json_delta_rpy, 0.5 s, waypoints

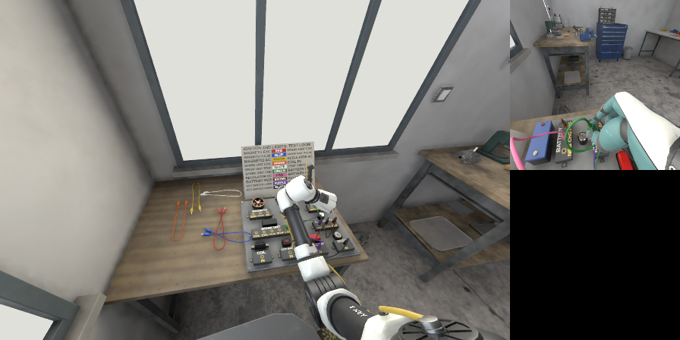R 471 -426 176, 45 -33 -83, -57 -82 2, 0, tips 15 36 124, 16 56 125, 7 46 63, -10 43 56, -22 42 51. Base. Camera 65 -9 740, 76 -20 -62, -25 -97 1

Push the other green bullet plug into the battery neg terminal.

{"arm": {"position": {"x": 38.2, "y": 4.1, "z": -48.6}, "rotation": {"roll": -5.0, "pitch": -8.5, "yaw": -9.2}, "thumb": {"thumb_x": 3.0, "thumb_y": 16.0, "thumb_z": -6.0}, "index": {"index_x": 3.0, "index_y": -16.9, "index_z": -7.0}, "middle": {"middle_x": -0.1, "middle_y": -0.9, "middle_z": -0.1}, "ring": {"ring_x": -0.3, "ring_y": -0.6, "ring_z": -0.3}, "little": {"little_x": -0.1, "little_y": -0.4, "little_z": -0.7}}, "base": {"forward": 0.2, "left": 0.1, "turn_left": 0.0}}
